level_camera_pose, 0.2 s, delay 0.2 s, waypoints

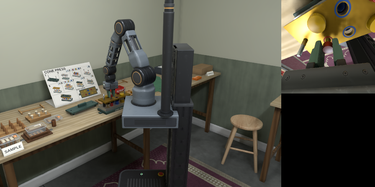R -217 607 1575, 0 100 0, 87 0 49, 21. Base. Camera 733, 0 35 94, 100 1 0
R446652644500600500587500549021 B500500500

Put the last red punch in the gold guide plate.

R446654644500600500587500549000 B499500500
